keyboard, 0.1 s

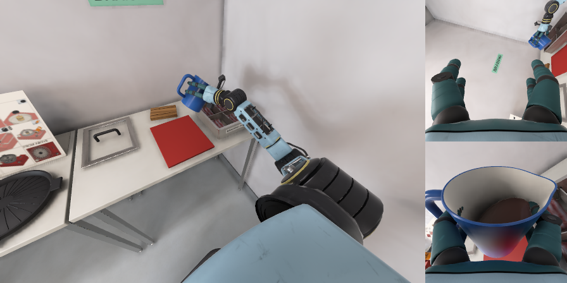R -64 324 628, -66 24 71, 65 65 39, 103, tips 19 -60 132, 19 60 132, -19 58 133, -19 -57 132. L -388 80 57, 40 -22 89, 28 95 11, 112, tips 19 66 131, 19 -66 131, -19 -66 131, -19 66 131. Base. Camera 535, 0 72 69, 100 0 0

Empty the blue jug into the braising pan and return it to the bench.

R> d1 w1 k1 j2 x15
